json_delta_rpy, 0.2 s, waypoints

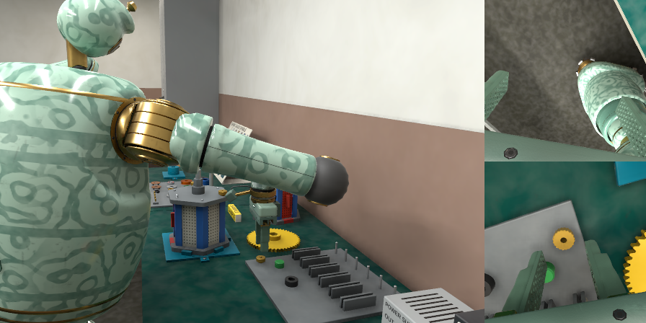R 444 -248 64, 0 -1 -100, 70 71 -1, 41. L 382 399 323, 0 1 -100, 0 -100 -1, 110. Base. Camera -399 -734 487, 82 54 -20, 55 -83 1

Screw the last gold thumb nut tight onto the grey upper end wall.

{"right": {"position": {"x": -2.7, "y": 0.7, "z": -15.1}, "rotation": {"roll": 0.5, "pitch": -0.1, "yaw": 0.0}}, "left": {"position": {"x": 0.1, "y": 0.2, "z": -0.2}}, "base": {"forward": 0.1, "left": -0.2, "turn_left": 0.0}}
